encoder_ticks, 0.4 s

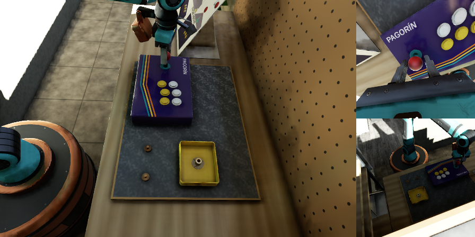R joints -2 9 95 0 76 -144, 742 27 112, 0 0 -100, -55 -83 0, 44. Camera 539 -540 600, 25 50 -83, 93 -35 8
2022,2147,3124,2049,2918,407,44

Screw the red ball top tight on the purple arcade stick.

2022,2147,3124,2050,2919,141,44
